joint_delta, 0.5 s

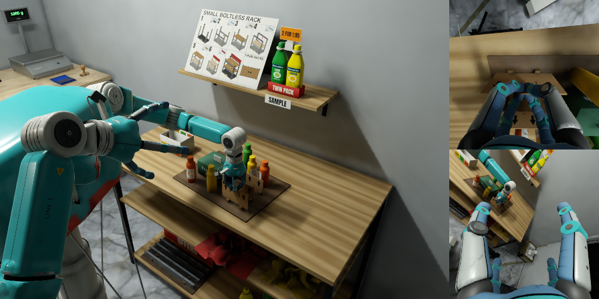R joints 69 40 -18 127 82 -78 110, 373 -32 560, 31 83 -46, 94 -33 4, 126, tips 0 -73 123, 72 0 123, 0 72 123, -72 0 123. L joints 19 55 -22 96 58 -91 41, 411 437 94, 1 0 -100, -95 -32 -1, 2, tips 0 7 122, 8 0 122, 0 -8 122, -8 0 122. Torso joints 562. Base. Camera 676 -564 905, -25 81 -52, 96 28 -1

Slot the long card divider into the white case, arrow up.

R501500500501500500501500 L483602607614614408537498t500490494i486500491m500515491r513500492 B500500500
